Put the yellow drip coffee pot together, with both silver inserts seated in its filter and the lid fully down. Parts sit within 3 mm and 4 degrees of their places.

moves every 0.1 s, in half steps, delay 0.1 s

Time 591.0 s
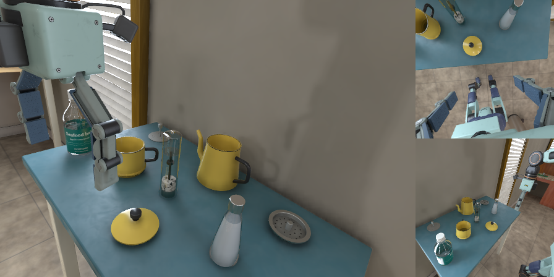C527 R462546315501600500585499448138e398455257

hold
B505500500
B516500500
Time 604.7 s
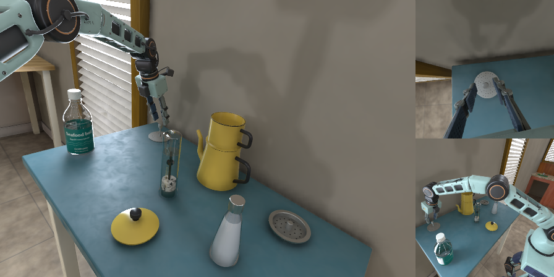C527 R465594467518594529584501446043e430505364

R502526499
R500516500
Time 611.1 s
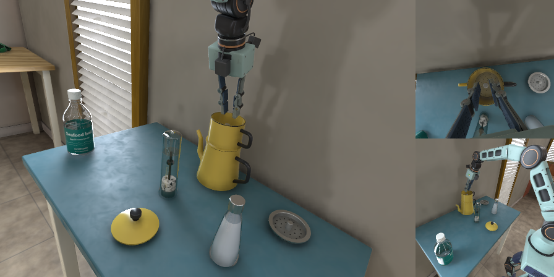C527 R524553409518594530584501446026e450474326

R560488434502498499500
R566508425502496499503
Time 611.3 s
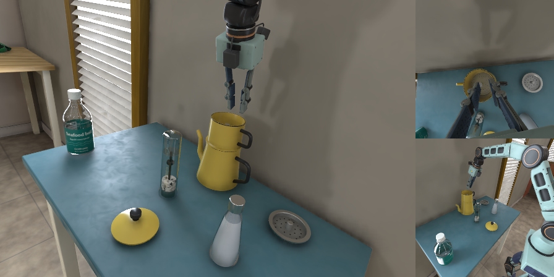C527 R530547403518594530585500447026e452473324

R568526421502496499500
R564542426502496499500
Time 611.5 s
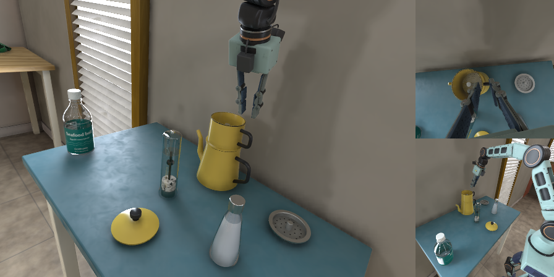C527 R537547395518593531585500448027e455473320

R562550430
R555558435502498499503
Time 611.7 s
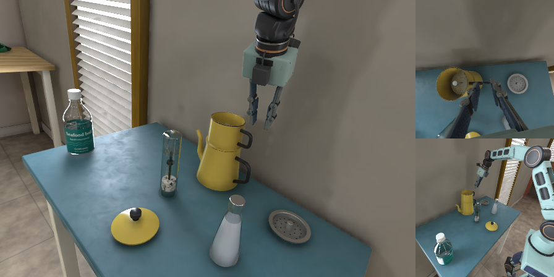C527 R544551387518593532586501449029e458474317

R551568440502496499500
R547578445501496497500
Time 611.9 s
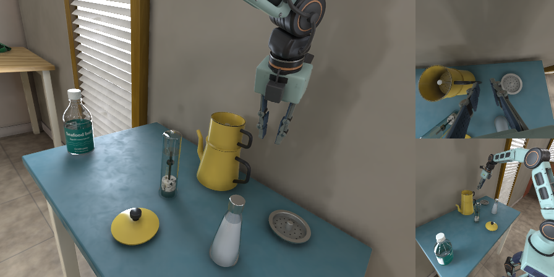C527 R550557380518593532587501450032e462476315

R543584450501496497500
R539588457502496499500
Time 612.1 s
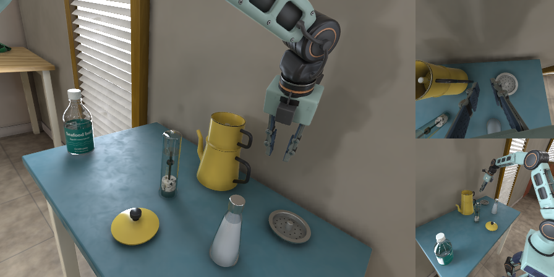C527 R556566374518593533588500452032e467478312

R539588462502496499500
R539588465
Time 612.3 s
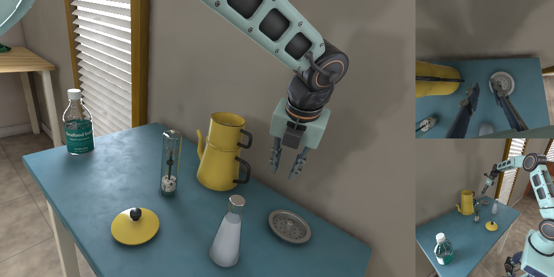C527 R560575369517592534588500453032e472482311

R539584469501498497500
R536570474
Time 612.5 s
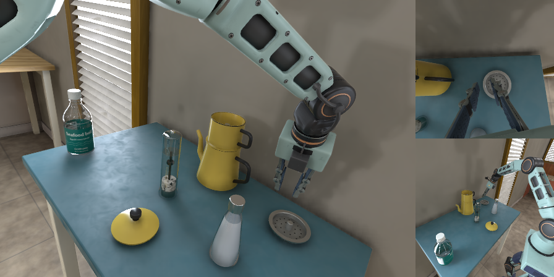C527 R563583366517592534589501454032e477487309

R527550480
R517530486
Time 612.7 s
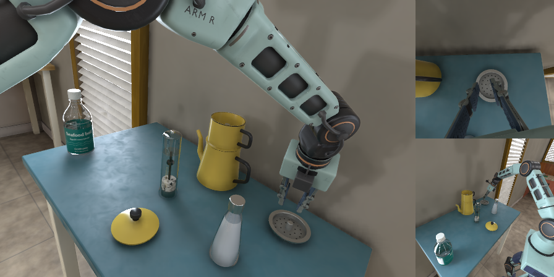C527 R568593362518592535589500455032e481491308

hold
hold
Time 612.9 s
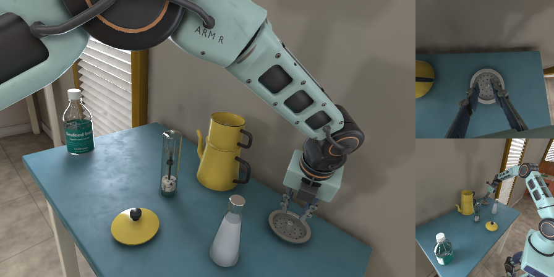C527 R570597361518592535589500455032e484494308

hold
R500500500
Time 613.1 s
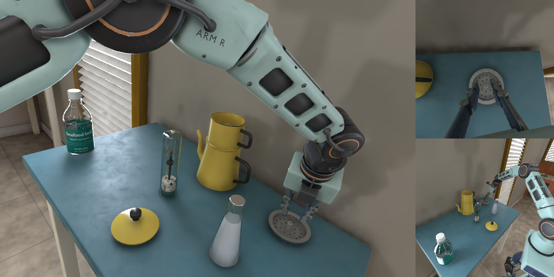C527 R571597361518592535589500455032e484494308

R500508500
R500520500
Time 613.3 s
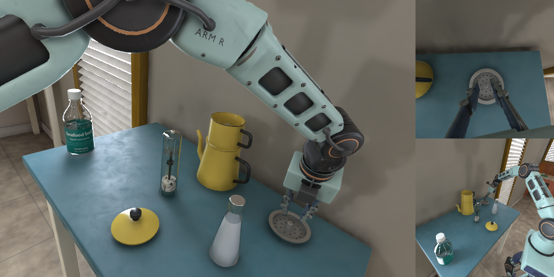C527 R570597361518592535589500455032e484494308

R500532500
R500538500
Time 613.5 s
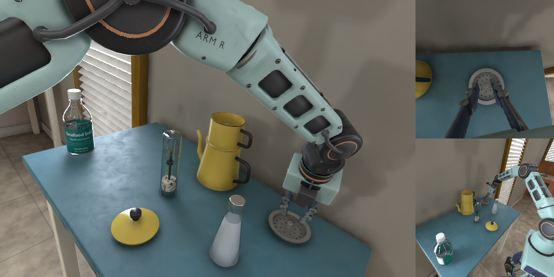C527 R570599361518592535589500455032e484495308

R499532498500500500497
R500524500500500500497
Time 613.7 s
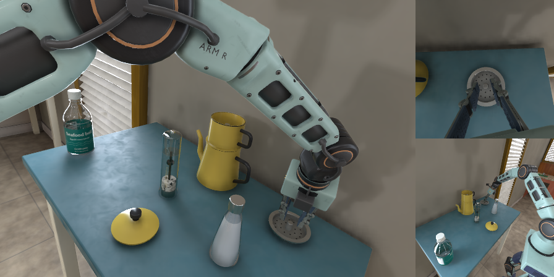C527 R570602361518592535589500455032e485497308

R500516500
hold
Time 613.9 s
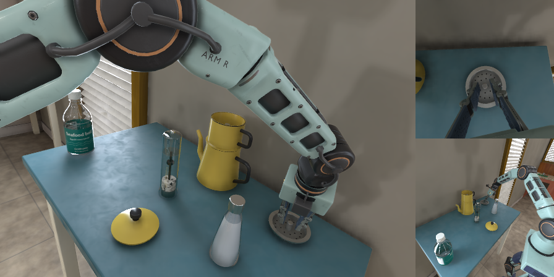C527 R570606361518592535589500455029e486498308

hold
R499498498500500500471
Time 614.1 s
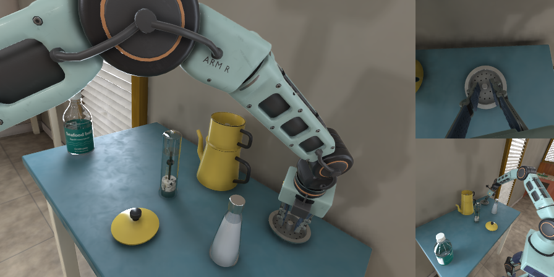C527 R570607361518592535589500455029e486499308

hold
hold
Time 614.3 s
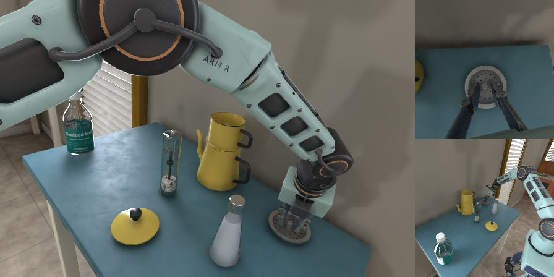C527 R570606361518592535589500455023e486498308

hold
hold
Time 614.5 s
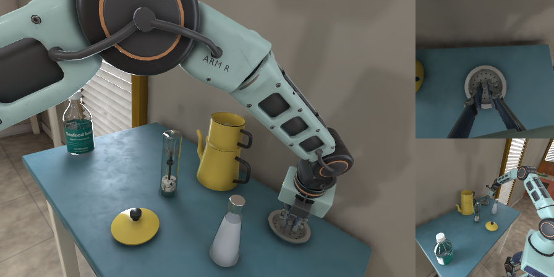C527 R570606360518592535589500455014e486498308

hold
R500496500
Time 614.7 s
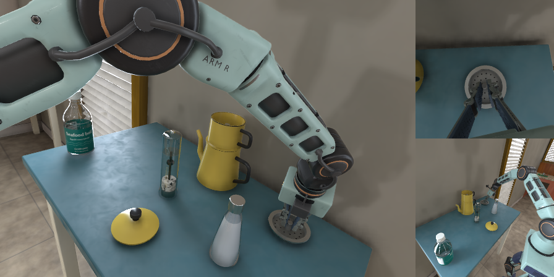C527 R570606360518592535589500455014e486498308

R500480500
R498458501
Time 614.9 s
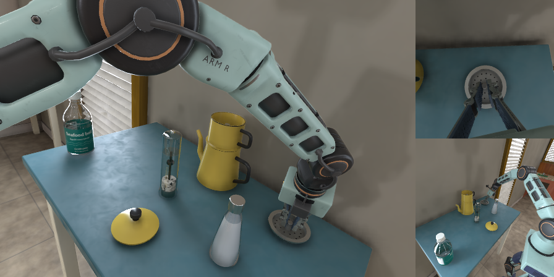C527 R570606361518592535589500455014e486498308

R493428504
R487406509
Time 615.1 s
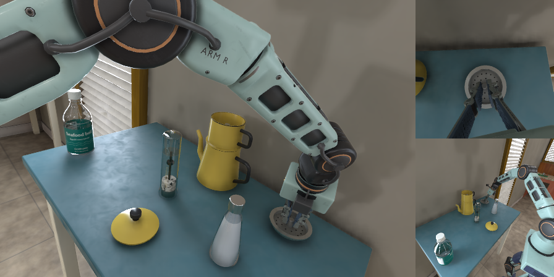C527 R570602361518592535589500455014e485496308

R478394514
R474394519
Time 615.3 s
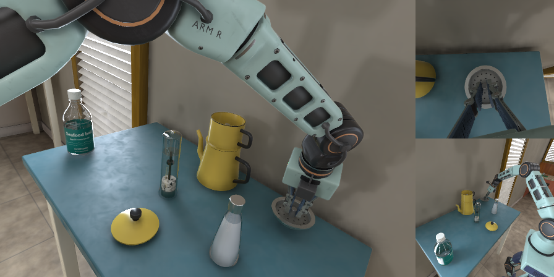C527 R569592361518592535589500454014e481491308

R469396525
R464400529
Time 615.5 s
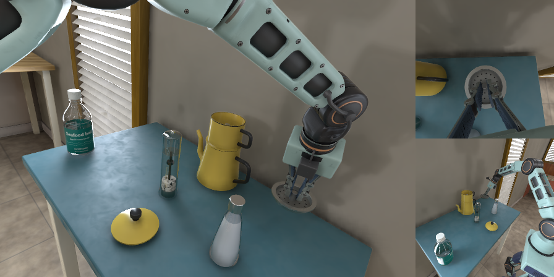C527 R566581363518592535589500455014e477486308

R459404537
R455408544
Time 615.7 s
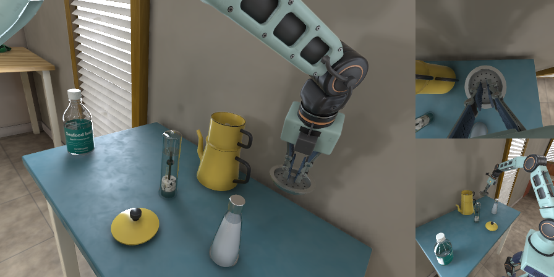C527 R562570366518592535589500455014e472481308

R448416556
R443428562
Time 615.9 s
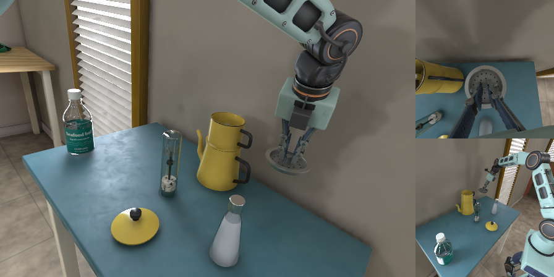C527 R558560371518592535589500455014e467477309

R438442570
R433454576
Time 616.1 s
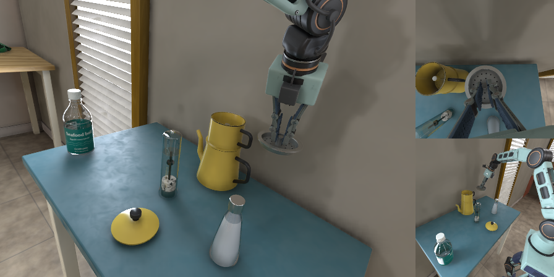C527 R553553376518592535589500455014e462474311

R429472581
R430488582
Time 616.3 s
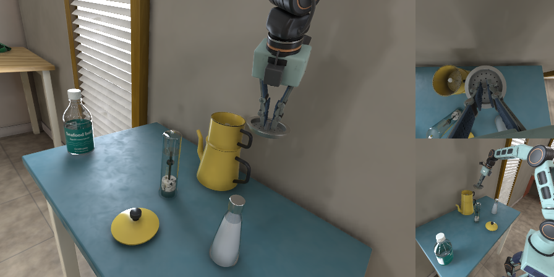C527 R546547384518592534589500455014e458472314

R432502581
R435510576
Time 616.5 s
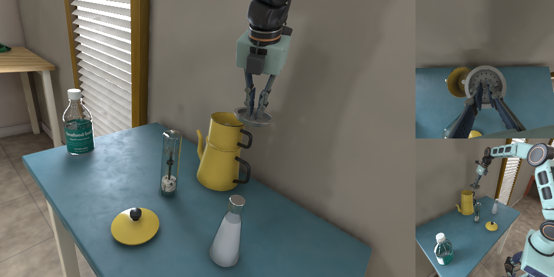C527 R538545392518592534589500455014e454472317

R447512561503498501500
R463510542
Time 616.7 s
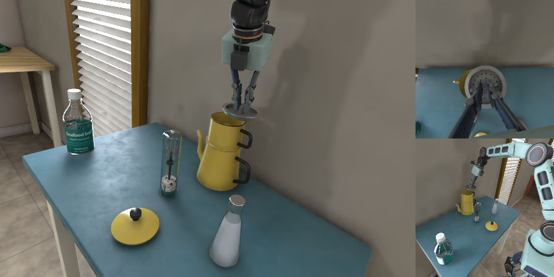C527 R529546403518592534589500455014e452471320

R483506518
hold
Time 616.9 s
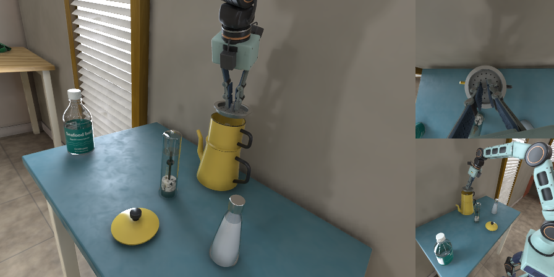C527 R525547408518592535589500455014e450471321

R500500500
hold
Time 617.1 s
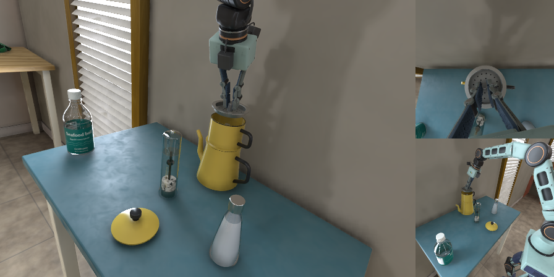C527 R524547409517592535590500455014e450471322

hold
hold
R502514499
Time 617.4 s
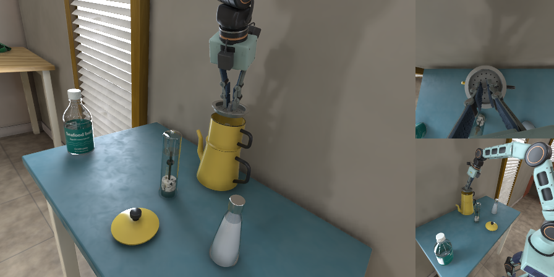C527 R524547409517592536590500455014e450472322

R500528500
R500532500
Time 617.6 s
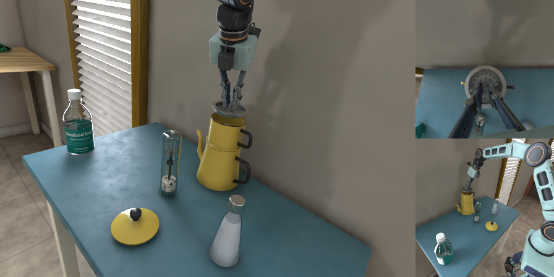C527 R524547409517592536590500455014e450472322

R500524500
R499522498
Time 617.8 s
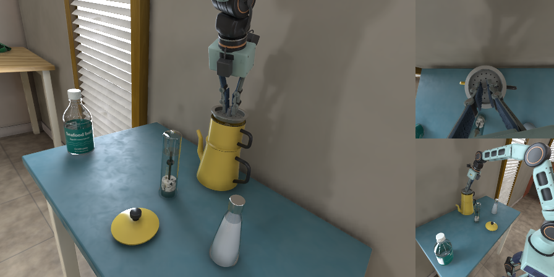C527 R524551409517592536590500455014e451472322

R500520500
R500514500
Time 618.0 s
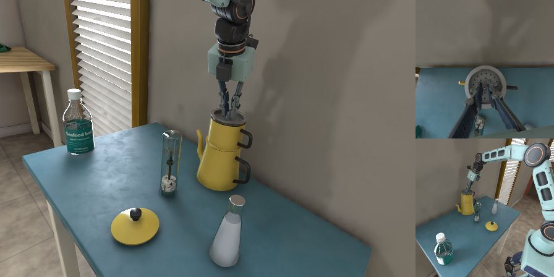C527 R524554409517592536590500455014e451472322

hold
hold
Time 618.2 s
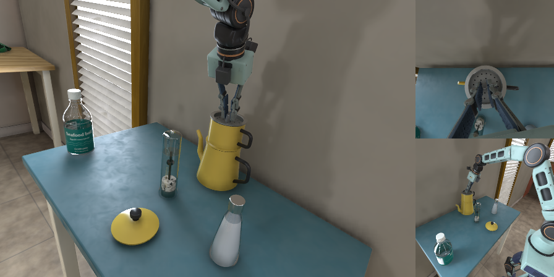C527 R524556409517592536590500455014e451472322

R500504500500502500512
hold
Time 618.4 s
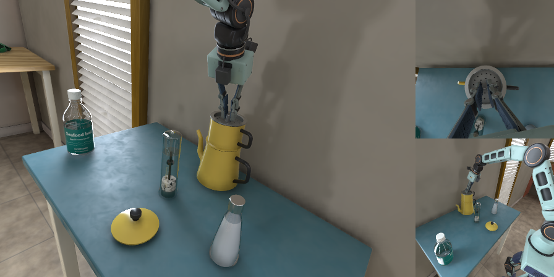C527 R524556409517592536589500455014e451472322

hold
hold
hold
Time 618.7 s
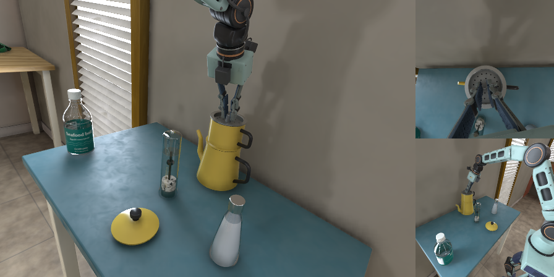C527 R524556409518592536589500455014e451472322

hold
hold
